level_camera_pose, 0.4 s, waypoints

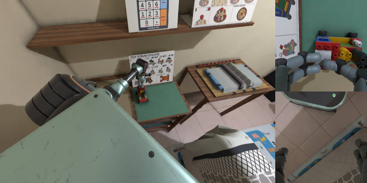R 274 997 -264, 0 100 0, 48 0 87, 126, tips 0 -75 146, 12 74 147, -12 74 147. L 27 707 539, -1 100 0, 22 0 -97, 2, tips 0 11 128, 12 -8 129, -12 -8 130. Base. Head 44 56. Camera 1625, 0 83 56, 100 0 0
R569749184500600500548500587126t500500500i500500500m500500500 L507677385499600500522500403002t500500500i500500500m500500500 B500500500 E500500

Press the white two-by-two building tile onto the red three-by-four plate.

R569749184501600500548500587126 L507679384500600500522500402003t500499501i500498501m500498501 E499500
